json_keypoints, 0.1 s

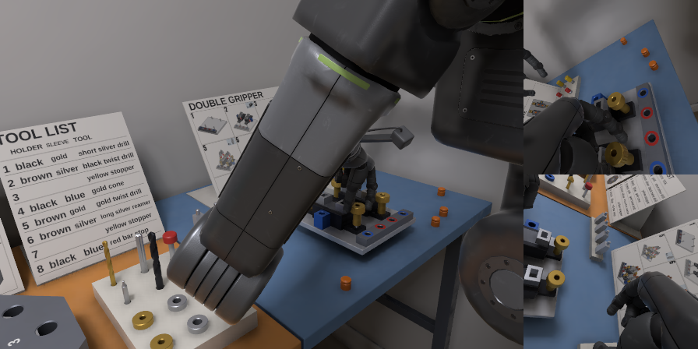R 536 -136 152, 0 0 -100, 25 97 0, 21, tips 15 22 124, 15 73 125, 6 44 74, -10 40 66, -22 39 60. L 326 -8 99, 1 -1 -100, -53 85 -1, 5, tips -1 -32 124, 32 -60 126, 7 -45 70, -10 -42 62, -21 -40 56. Base. Camera -187 456 425, 84 -42 -36, -46 -88 -4
{"right": {"points": [535.9, -136.0, 271.7, 530.5, -156.5, 151.8, 540.9, -116.5, 151.6], "thumb": [14.9, 21.7, 123.7], "index": [15.4, 72.6, 125.1], "middle": [6.0, 43.6, 73.9], "ring": [-10.3, 40.1, 65.7], "little": [-21.7, 39.4, 59.8]}, "left": {"points": [324.7, -7.1, 219.1, 319.7, 2.8, 99.0, 333.0, -18.6, 99.3], "thumb": [-1.1, -32.3, 124.4], "index": [31.9, -60.2, 125.8], "middle": [6.7, -44.9, 69.7], "ring": [-9.8, -42.1, 61.7], "little": [-21.0, -40.4, 56.0]}, "base": [0.0, 0.0, 0.000]}

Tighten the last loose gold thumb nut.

{"right": {"points": [535.9, -136.1, 271.7, 530.5, -156.5, 151.8, 540.9, -116.6, 151.6], "thumb": [15.0, 21.8, 123.8], "index": [15.3, 72.1, 125.0], "middle": [5.9, 43.8, 73.8], "ring": [-10.4, 40.0, 65.6], "little": [-21.5, 39.5, 59.9]}, "left": {"points": [324.7, -7.4, 219.0, 317.4, 6.1, 98.8, 335.3, -22.7, 99.3], "thumb": [5.9, -25.3, 124.4], "index": [25.8, -67.2, 125.8], "middle": [6.6, -45.0, 69.1], "little": [-20.6, -40.5, 56.2]}, "base": [0.1, 0.0, 0.000]}
